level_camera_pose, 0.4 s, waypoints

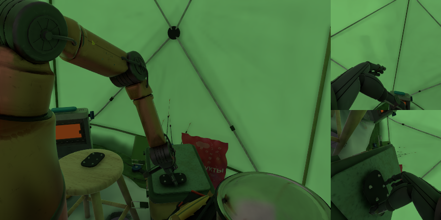R 31 616 845, 38 92 6, -12 -1 99, 44, tips 12 0 105, 13 74 106, 5 38 53, -9 36 46. L -648 72 854, 45 45 77, 68 39 -62, 81, tips 13 10 103, 18 -89 104, 3 -89 105, -11 -90 102. Camera 1024, 0 36 93, 100 0 0
R508654461538592506488499599044t500500500i500500500m500500500r500500500 L338518463545545577568539438081t500500500i500500500m500500500r500500500

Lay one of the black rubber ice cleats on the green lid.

R508656461538592506488499599028t500516501i501482499
